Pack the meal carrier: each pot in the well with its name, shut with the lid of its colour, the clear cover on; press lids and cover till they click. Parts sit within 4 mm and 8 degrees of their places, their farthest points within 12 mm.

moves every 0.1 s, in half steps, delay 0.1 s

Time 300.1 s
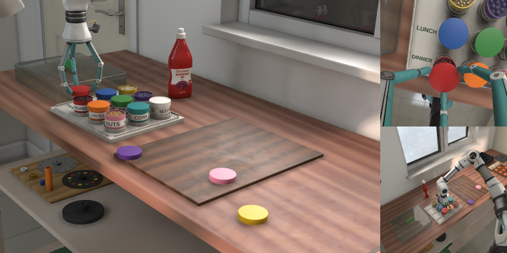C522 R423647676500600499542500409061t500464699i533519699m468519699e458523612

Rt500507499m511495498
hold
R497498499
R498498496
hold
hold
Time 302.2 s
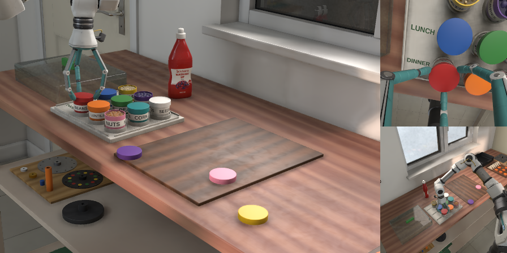C522 R425654678498600495543496410061t500464699i533519700m468519699e457528617

R496510495513500496500
hold
R497504499502500499500
hold
hold
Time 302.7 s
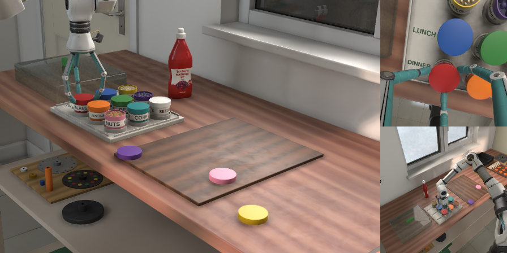C522 R425655678499600499543499410061t500465699i533519699m468519699e457527616

hold
R499498498t500503499i494497499m505497499
Rt500499500i500500501m500500501
Ri501500500m499500500
Rt500499500i501501500m499501500
R498496496t500498500i502501500m499501500
R498492496t500497500i502501500m498502500
R503478492t500491500i507504500m493504500
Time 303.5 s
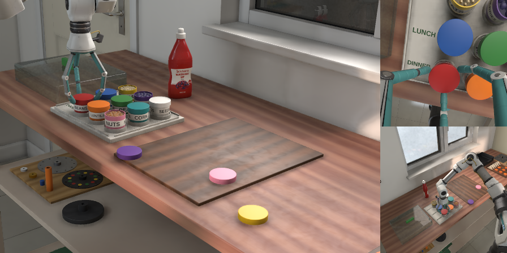C522 R425655678499600499543499410066t500462699i535520700m466520700e458527616

R514464482t500489500i509505500m491505500
R537456458t500491500i507504500
R563460432
R581474410
R590486401m499500500
